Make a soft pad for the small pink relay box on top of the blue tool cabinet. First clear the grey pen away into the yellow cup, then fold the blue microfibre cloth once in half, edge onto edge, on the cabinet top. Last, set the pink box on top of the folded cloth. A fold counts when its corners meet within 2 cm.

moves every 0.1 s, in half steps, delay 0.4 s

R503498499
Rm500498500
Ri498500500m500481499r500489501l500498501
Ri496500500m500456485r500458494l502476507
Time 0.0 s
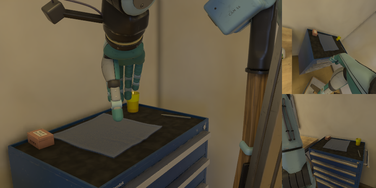C515 R489535377500600500487500599096t515488623i521606624m504606625r487607622l472604602e571465405

Ri495500500m502445462r502437467l506446496
Rm502459456r503449447l507439468
Ri498500500m502482469r502477457l505461455
Rl501489465
Rm500499494l500500486
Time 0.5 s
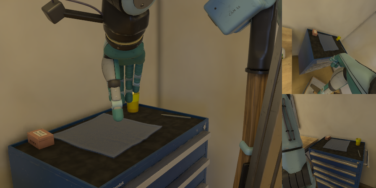C515 R489535377500600500487500599086t515488623i518605624m504572617r487577620l473589608e571465405

Ri499500500m500500495r500501495l500501493
R505502510t500503501i500496501
R509506527500502500500t500507501i500493501
R518512549500504500500t500510501i500491501
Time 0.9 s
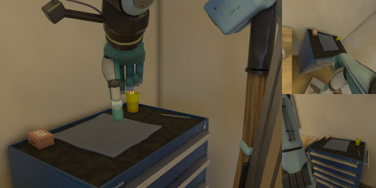C515 R489535377500600500487500599071t515488623i516605624m506543578r490539571l478538564e571465405

R525516569500506500500t500511500i500490500
R532520589500508500500t500509499i500490496
R538524604500508500500t500509494i500490491
R540528616500510500500t500511488i500490487
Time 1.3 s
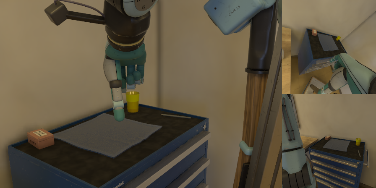C515 R490536380500600500487500599064t515493624i515599625m506543574r490540566l478539559e572464406

R542528621500510500500t501511484i501491486
R543530623500510500500t501510488i501491491
R543528623500510500500t500509493i501491496
R544530621502510501500t500510498i501490500
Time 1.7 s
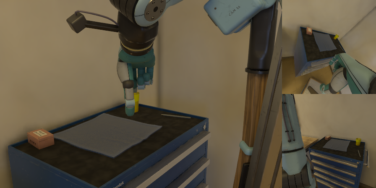C515 R496540396500600500492500600043t515506621i515585619m506543574r490540566l478539559e579460411

R543530623502510501500t501510499i501495500
R544530621500510500500i501495500
R543530623500510500500t500497499i500498499
R544528621500510500500t500503498i501491496m500500498r500500497l501501498
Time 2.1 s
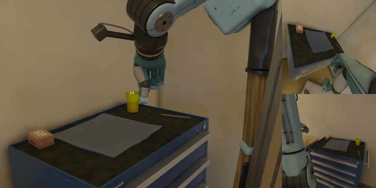C515 R503545418500600500498500600024t516519607i517573608m506543574r490540566l478539559e589457417

R542530621502510501500t500498500i500499500m500500501r501500500l501500500
R542528621502510501500t501502501i500500501m500500501r500500501
R542530621500510500500t500501500i500500501r500500501l500500501
R543530623500510500500t500507498i501492497m500500498r500500498l500501498
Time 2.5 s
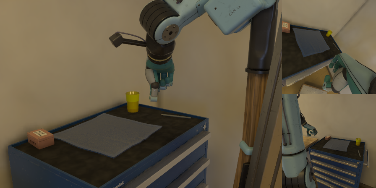C515 R510551439500600500504500600015t517525606i517567607m506543574r490540566l478539559e595455421

R543530623500510500500t500502500i500501500m500501500r499500500l500500501
R543530623502510501500t500500501r500500501l500500501
R542530621502510501500i499505502r500500501
R542530621502510501500m500500501
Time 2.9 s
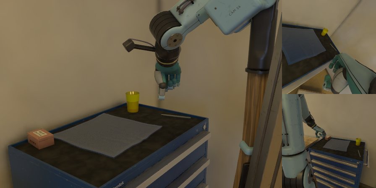C515 R517556461500600500510500600011t517527606i518564607m506543574r490540566l479539559e598454424

R544530621500510500500
R543530623500510500500
R543530623502510501500
R542528621503510499500
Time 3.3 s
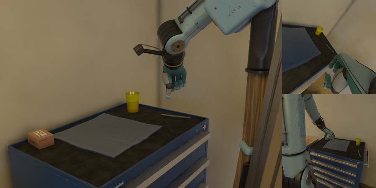C515 R525562483500600500516500599011t517529606i518566607m506544574r490540566l479539560e597455429

R544528621503510499500
R542530621502510501500
R541532623502510501500
R542536621502510501500
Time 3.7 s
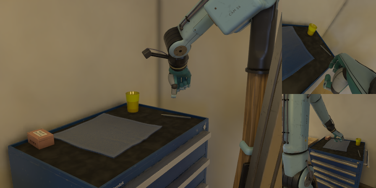C515 R532568504500600500522500598011t517529606i517566608m506544574r490540566l479539560e594456436

R543540619500510500500
R540548614500510500500
R538556609502510501500
R534564592502508501500
